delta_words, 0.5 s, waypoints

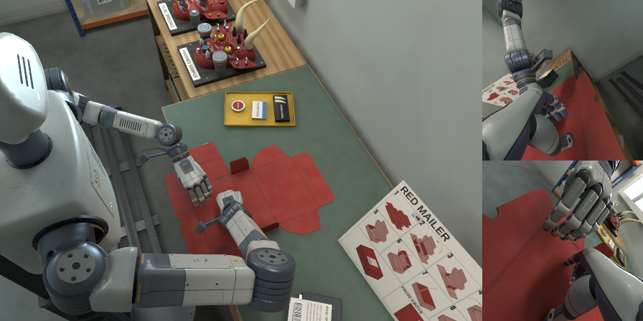R -39 1166 534, 12 99 4, -33 0 95, 67, tips 14 -8 124, 15 103 124, 6 44 73, -10 40 65, -22 39 58. L -147 1119 563, 19 93 -31, -49 36 80, 29, tips 15 -25 124, 21 -69 125, 4 -69 125, -12 -69 122, -28 -72 109. Camera 1181, 0 84 54, 100 0 0

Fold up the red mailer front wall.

R right 2 up 53 near 23 tipaway 0 close 20t501512501i501483501m500500501r500500501l500500500 L right 10 up 47 away 13 tipnear 2 cw 2 tipright 3 open 56t500529500i500471500m500471500r500472500l499473496
